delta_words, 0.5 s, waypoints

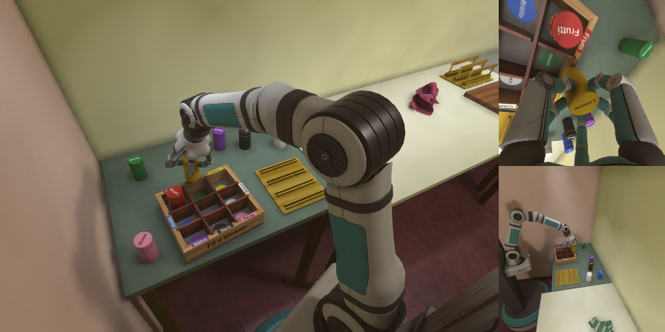R -177 616 634, -25 93 29, -5 -31 95, 46, tips 0 -31 146, 28 -10 146, 19 26 146, -18 25 146, -30 -10 146. Base. Camera 786, 1 71 70, 100 -1 0

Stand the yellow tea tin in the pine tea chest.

R right 93 down 8 away 6 cw 8 close 15t500514494i482506492m489486492r512484492l518506491 B500500500
